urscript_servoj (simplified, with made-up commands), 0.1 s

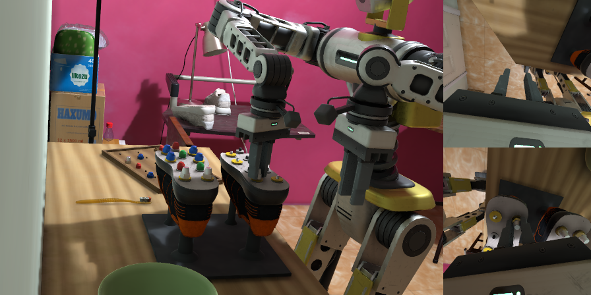R joints 100 -4 -103 87 -79 77 159, 363 100 990, 0 0 -100, 94 35 0, 16. L joints 45 83 -34 123 -88 102 30, 330 359 1047, 0 0 -100, -14 -99 0, 30. Torso joints 460. Base. Camera 892 1043 1350, -41 -87 -28, -91 39 12
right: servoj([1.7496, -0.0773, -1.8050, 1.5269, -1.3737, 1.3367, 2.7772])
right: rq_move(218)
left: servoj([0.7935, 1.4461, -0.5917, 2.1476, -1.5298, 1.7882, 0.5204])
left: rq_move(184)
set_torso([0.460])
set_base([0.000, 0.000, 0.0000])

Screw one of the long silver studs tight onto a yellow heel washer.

right: servoj([1.7492, -0.0774, -1.8052, 1.5233, -1.3734, 1.3369, 2.7733])
right: rq_move(255)
set_base([0.000, 0.000, -0.0003])
